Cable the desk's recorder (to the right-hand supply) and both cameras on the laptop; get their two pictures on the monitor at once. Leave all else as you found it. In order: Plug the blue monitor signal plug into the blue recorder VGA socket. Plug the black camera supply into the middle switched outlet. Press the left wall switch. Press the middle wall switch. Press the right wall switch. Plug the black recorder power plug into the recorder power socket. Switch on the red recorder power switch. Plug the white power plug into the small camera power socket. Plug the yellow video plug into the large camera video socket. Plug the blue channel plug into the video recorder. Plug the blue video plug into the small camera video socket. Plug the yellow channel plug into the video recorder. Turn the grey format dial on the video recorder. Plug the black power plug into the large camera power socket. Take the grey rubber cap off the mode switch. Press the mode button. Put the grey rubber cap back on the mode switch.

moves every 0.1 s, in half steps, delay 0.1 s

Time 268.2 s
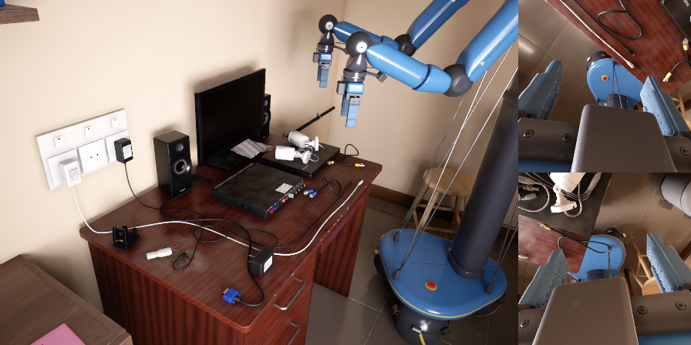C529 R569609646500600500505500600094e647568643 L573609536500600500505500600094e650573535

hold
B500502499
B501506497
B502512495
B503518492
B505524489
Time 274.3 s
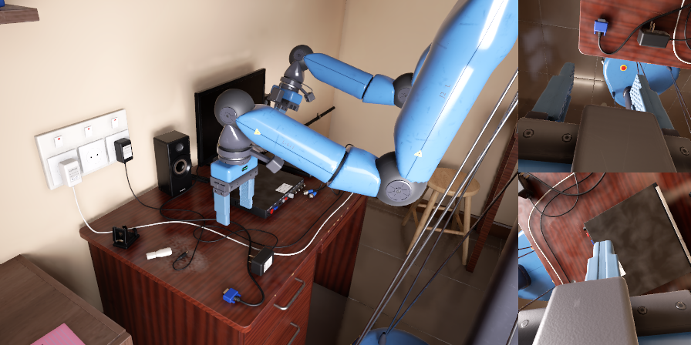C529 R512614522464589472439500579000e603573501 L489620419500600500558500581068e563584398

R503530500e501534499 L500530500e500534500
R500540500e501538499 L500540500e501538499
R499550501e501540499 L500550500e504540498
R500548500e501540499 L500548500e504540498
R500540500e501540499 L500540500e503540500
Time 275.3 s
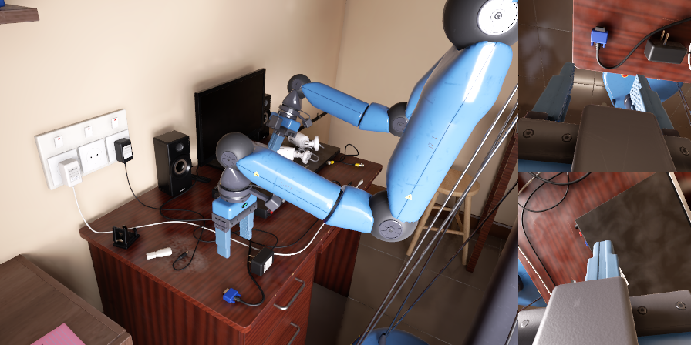C529 R512636522464589472439500579000e603593501 L490643419500600500558500581068e564604397

R500538500e500540500 L500538500e500540500
R500538500e500540500 L500540500e500540500
R500538500e500540500 L500540500e500540500
R500538500e501540499 L500538500e500540500
R500540500e501540499 L500538500e500540500
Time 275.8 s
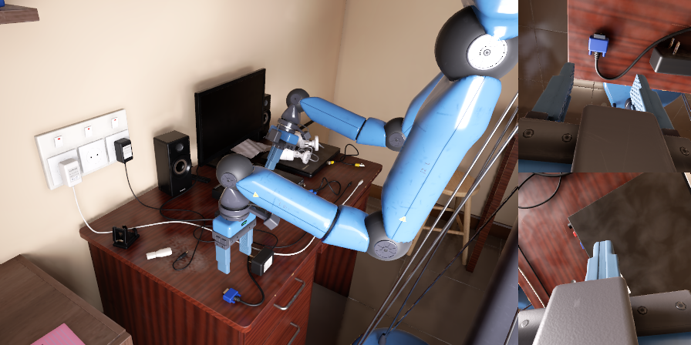C529 R512647522464589472439500579000e603605501 L490654419500600500558500581068e563615397

R503540500e501540499 L500538500e500540500
R503536500e501540499 L500536500e500540500
R500538500e500540500 L500538500e500540500
R500536500e500540500 L500536500e500540500
R500528500e500540500 L501530499e500540500
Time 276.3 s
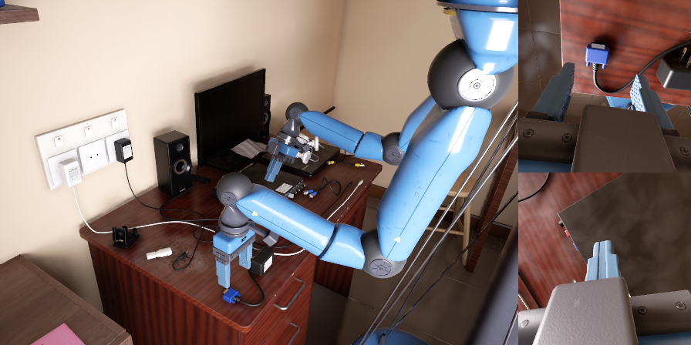C529 R512658522464589472439500579000e603616501 L490665419500600500558500581068e563626398

R500518500e499530501 L501518499e499530501
L500506500
hold
hold
hold
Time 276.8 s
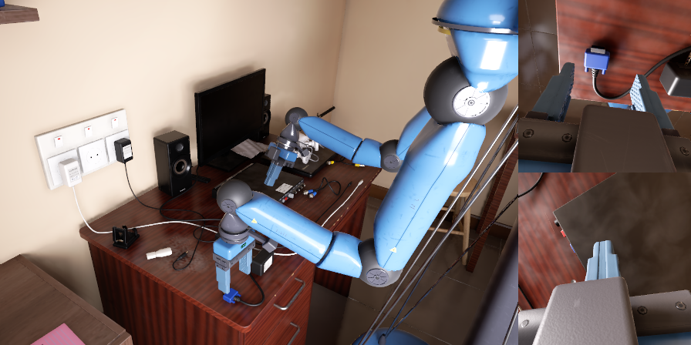C529 R512661522464589472439500579000e603622501 L490668419500600500558500581068e563632398

L500514494501498501477
L499528486
L500532484500496500500
L499530486499496501500
L498528493
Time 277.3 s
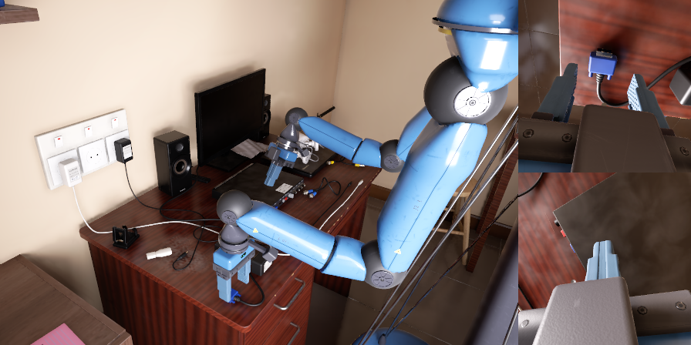C529 R512661522464589472439500579000e603622501 L489674416500600500556500583054e565632397

L500528497
L500526500
L500524500
L500514500
L500508500
